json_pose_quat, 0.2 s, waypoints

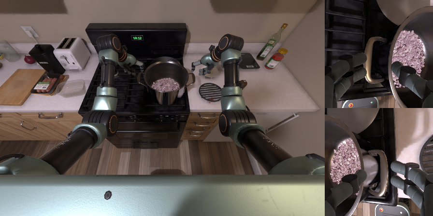R 697 -204 1150, 37 31 -88, 1 -95 -33, 33, tips 0 -25 145, 12 25 147, -12 24 146. L 697 145 1151, 37 -30 -88, 1 -95 32, 34, tips 0 26 146, 12 -25 147, -12 -25 147. Base. Head 0 57. Camera 126 0 1641, 54 0 -84, 0 -100 0
{"right": {"position": [0.697, -0.204, 1.150], "rotation": [0.164, -0.968, 0.026, -0.186], "gripper": 0.033, "thumb": [0.000, -0.025, 0.145], "index": [0.012, 0.025, 0.147], "middle": [-0.012, 0.024, 0.146]}, "left": {"position": [0.697, 0.145, 1.151], "rotation": [0.159, 0.969, 0.033, 0.186], "gripper": 0.034, "thumb": [0.000, 0.026, 0.146], "index": [0.012, -0.025, 0.147], "middle": [-0.012, -0.025, 0.147]}, "base": [0.000, 0.000, 0.000], "head": [0.000, 0.998]}

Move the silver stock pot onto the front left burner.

{"right": {"position": [0.695, -0.202, 1.140], "rotation": [0.161, -0.968, 0.039, -0.188], "gripper": 0.029, "thumb": [0.000, -0.024, 0.145], "index": [0.012, 0.023, 0.147], "middle": [-0.012, 0.023, 0.146]}, "left": {"position": [0.701, 0.148, 1.141], "rotation": [0.160, 0.970, 0.025, 0.184], "gripper": 0.029, "thumb": [0.000, 0.024, 0.146], "index": [0.012, -0.023, 0.147], "middle": [-0.012, -0.023, 0.147]}}
